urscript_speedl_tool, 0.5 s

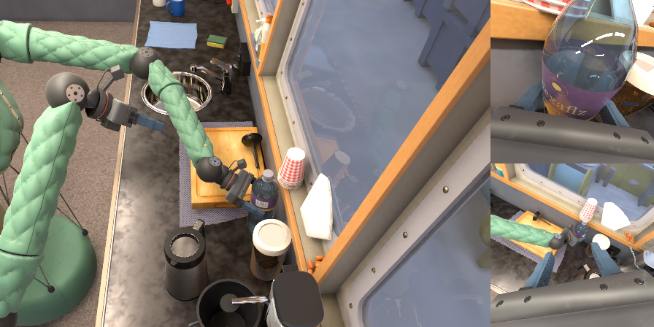R -182 693 764, 74 61 30, 60 -38 -71, 65. L 143 1056 813, 88 34 -33, -35 0 -94, 82. Camera 1199, 5 73 68, 100 -7 0

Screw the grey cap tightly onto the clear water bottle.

speedl(in_tool([0.055, 0.023, 0.226, -0.07, -0.17, -1.45]), a=5) # right
rq_move(144) # right
speedl(in_tool([0.000, -0.003, 0.000, 0.00, 0.00, 0.00]), a=5) # left
rq_move(87) # left
